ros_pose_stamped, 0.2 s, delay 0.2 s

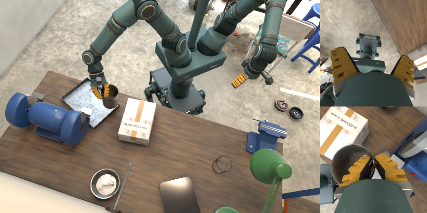R 173 -650 194, 62 -11 -78, 0 -99 14, 1. L 464 -30 330, 0 0 -100, 0 -100 0, 87. Camera 748 -719 1124, -38 29 -88, 47 88 9
right_pose: {position: {x: 0.1733, y: -0.6499, z: 0.1943}, orientation: {x: 0.942, y: 0.025, z: 0.328, w: 0.068}}
right_gripper: {position: 0.0007}
left_pose: {position: {x: 0.4640, y: -0.0301, z: 0.3303}, orientation: {x: 1.000, y: 0.000, z: 0.000, w: 0.000}}
left_gripper: {position: 0.0870}

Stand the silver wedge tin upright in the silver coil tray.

right_pose: {position: {x: 0.0905, y: -0.6796, z: 0.1548}, orientation: {x: 0.931, y: -0.075, z: 0.353, w: 0.058}}
right_gripper: {position: 0.0000}
left_pose: {position: {x: 0.4639, y: -0.0301, z: 0.3303}, orientation: {x: 1.000, y: 0.000, z: 0.000, w: 0.000}}
